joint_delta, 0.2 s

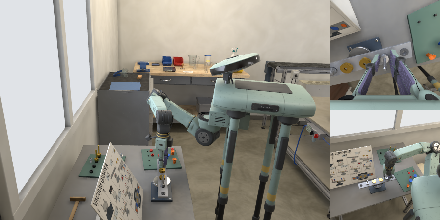R joints 20 112 -67 130 -59 93 115, 428 255 117, 0 0 -100, -2 -100 0, 26. Torso joints 616. Base. Camera 183 1428 860, 19 -91 -36, -98 -22 4

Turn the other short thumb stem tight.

R500500500500501501499509 B500500500
